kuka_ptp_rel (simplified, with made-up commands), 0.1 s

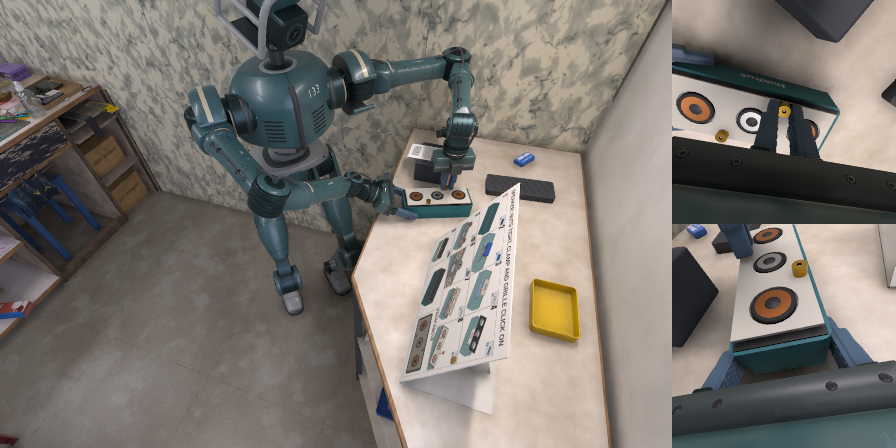R joints 82 -11 -120 97 -1 -43 -80, 330 268 18, 36 81 -46, 91 -41 0, 80. L joints 87 85 -92 121 87 -85 14, 348 376 72, 0 -1 -100, 37 93 0, 13. Torso joints 332. Base. Camera 987 -227 830, -63 23 -74, 40 91 -6

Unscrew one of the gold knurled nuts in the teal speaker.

R: GRIP(69.9)
L: PTP_REL {A1 -0.68, A2 0.12, A3 0.70, A4 0.28, A5 -0.25, A6 0.00, A7 13.17}
L: GRIP(8.4)
